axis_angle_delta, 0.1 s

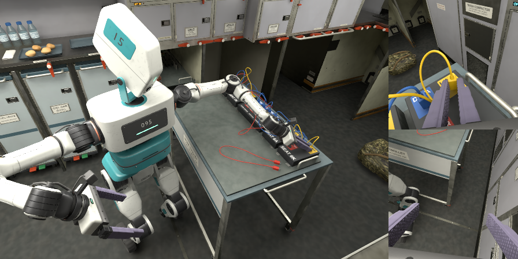R 425 -233 1067, 7 63 -77, 99 -10 0, 128. L 532 693 874, 61 59 -52, 70 -72 0, 15. Base. Camera 844 -325 1728, -59 48 -64, 62 78 1

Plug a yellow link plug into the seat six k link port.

right position: 0.3 0.4 0.0; rotation: -0.77 0.64 0.01 0.4
left position: -0.2 -0.1 -4.0; rotation: -0.55 0.84 -0.01 4.8; gripper: 0.0
base: 0.0 0.0 0.0
